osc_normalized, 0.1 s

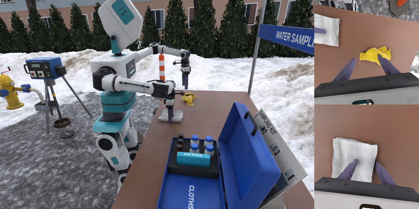R 386 46 14, 0 3 -100, -5 -100 -3, 72. L 484 348 159, 0 0 -100, -22 97 0, 86. Base. Camera 480 -1126 667, -15 90 -42, 99 14 -5

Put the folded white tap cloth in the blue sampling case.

[-0.001, 0.027, -0.001, 0.006, -0.001, 0.001, 0.16, 0.000, 0.000, 0.000, 0.000, 0.000, 0.000, -0.35, 0.000, 0.000, 0.000]
